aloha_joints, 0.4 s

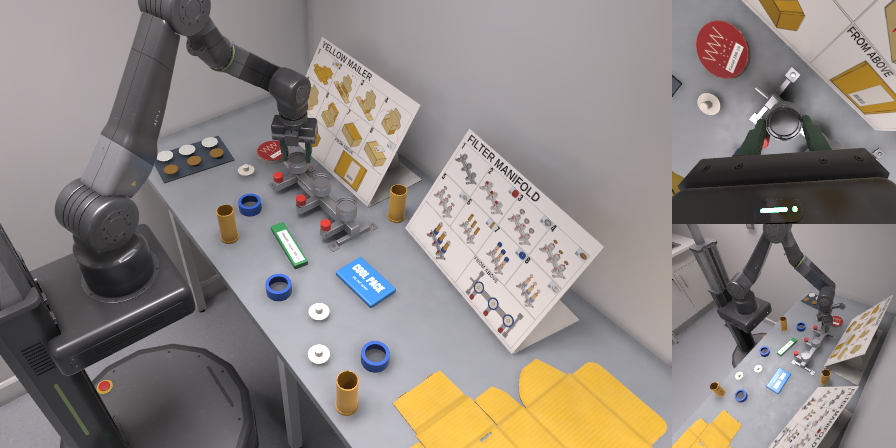R joints -18 48 84 3 44 -30, 590 110 96, 6 6 -100, 72 -70 0, 51. Torso joints 490. Base. Camera -38 -951 1087, 41 57 -71, 82 -58 0
[-0.309, 0.831, 1.458, 0.057, 0.775, -0.530, 0.46, 0.490, 0.000, 0.000, 0.000]

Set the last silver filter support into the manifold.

[-0.309, 0.831, 1.457, 0.057, 0.778, -0.530, 0.60, 0.490, 0.000, 0.000, 0.000]
